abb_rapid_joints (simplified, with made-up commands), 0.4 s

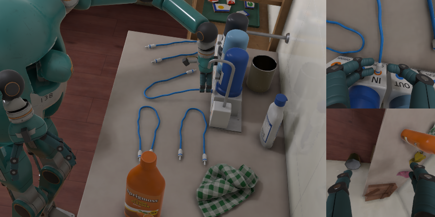R joints 55 102 -16 138 96 -92 20, 346 -335 284, 41 -12 -91, 74 62 25, 126, tips 0 -75 146, 12 74 147, -12 74 147. L joints 62 69 -52 83 82 -81 -39, 531 388 64, 13 -3 -99, -42 90 -8, 25, tips 0 22 130, 12 -20 131, -12 -21 131. Torso joints 484. Camera 862 -944 1309, -24 66 -71, 90 43 9
T_ROB_R: MoveAbsJ [54.7,101.6,-16.2,137.5,96.4,-92.5,20.0], v10, fine, tool0;
T_ROB_R: g_MoveTo 126.1;
T_ROB_R: Set_thumb [0.0,-74.9,145.6];
T_ROB_R: Set_index [11.5,73.7,146.7];
T_ROB_R: Set_middle [-11.5,73.7,146.7];
T_ROB_L: MoveAbsJ [61.7,69.3,-52.2,82.8,81.9,-80.5,-39.3], v10, fine, tool0;
T_ROB_L: g_MoveTo 25.3;
T_ROB_L: Set_thumb [0.0,21.8,129.7];
T_ROB_L: Set_index [11.5,-20.4,130.7];
T_ROB_L: Set_middle [-11.5,-20.7,130.7];
Set_torso [484.3];

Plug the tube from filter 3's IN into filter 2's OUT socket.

T_ROB_R: MoveAbsJ [54.8,101.5,-16.2,137.4,96.3,-92.6,19.9], v10, fine, tool0;
T_ROB_R: Set_index [11.5,73.6,146.8];
T_ROB_R: Set_middle [-11.5,73.6,146.8];
T_ROB_L: MoveAbsJ [53.1,85.6,-49.9,100.0,80.7,-75.8,-23.6], v300, fine, tool0;
T_ROB_L: g_MoveTo 26.0;
T_ROB_L: Set_thumb [0.0,22.3,129.7];
T_ROB_L: Set_index [11.5,-20.8,130.7];
T_ROB_L: Set_middle [-11.5,-21.1,130.6];
